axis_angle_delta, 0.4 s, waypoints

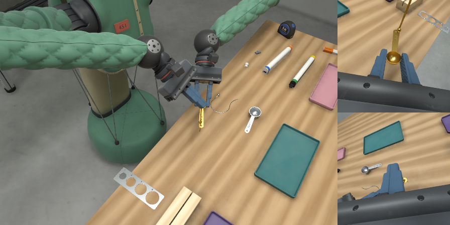R 675 -203 188, 77 22 -60, 11 -97 -21, 0. L 633 -128 89, 50 -68 -54, -81 -59 0, 27. Camera 933 -642 782, -40 47 -79, 75 66 1

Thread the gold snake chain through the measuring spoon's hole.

right position: 0.0 0.0 -3.1; gripper: 0.0
left position: 0.0 0.0 0.0; gripper: 0.0
